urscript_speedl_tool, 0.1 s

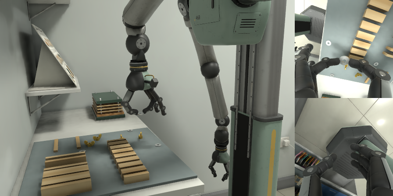R 377 724 1305, -1 100 0, 88 1 -48, 31, tips 0 -25 145, 23 23 146, 0 24 147, -23 23 146. L -29 233 845, 1 100 1, -87 1 -49, 17, tips 0 19 129, 23 -78 145, 0 -16 131, -23 -79 145. Base. Camera 1236, -1 21 98, 100 3 0

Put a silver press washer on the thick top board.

speedl(in_tool([0.000, 0.000, 0.000, 0.00, 0.00, 0.00]), a=5) # right
rq_move(193) # right
set_thumb([0.000, 0.000, 0.000]) # right
set_index([0.000, 0.000, 0.000]) # right
set_middle([0.000, 0.000, 0.000]) # right
set_ring([0.000, 0.000, 0.000]) # right
speedl(in_tool([-0.004, 0.001, 0.000, 0.00, 0.00, 0.00]), a=5) # left
rq_move(249) # left
set_thumb([0.000, 0.000, 0.000]) # left
set_index([0.000, 0.000, 0.000]) # left
set_middle([0.000, 0.000, 0.000]) # left
set_ring([0.000, 0.000, 0.000]) # left
set_base([0.004, -0.171, -0.29])
